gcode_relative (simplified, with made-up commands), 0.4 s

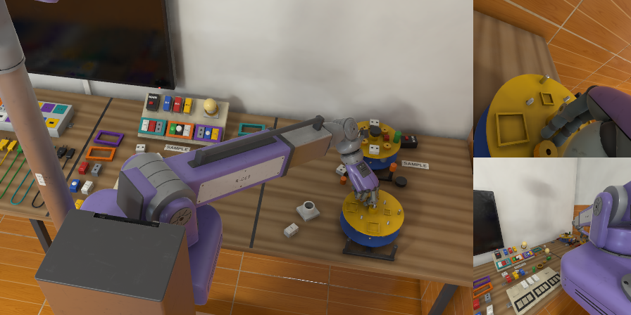R 433 -484 99, 0 1 -100, -66 -75 -1, 29, tips 15 25 122, 24 69 123, 6 70 123, -8 29 71, -18 30 63. Base. Camera -623 -305 1312, 68 13 -72, 19 -98 0

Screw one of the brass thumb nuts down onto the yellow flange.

G91 G1 X0.0 Y0.0 Z-0.3 A0.2 B-0.1 C47.1 S29.4
M100 (ring) -0.6 2.0 5.8
M100 (little) -0.4 0.5 1.2
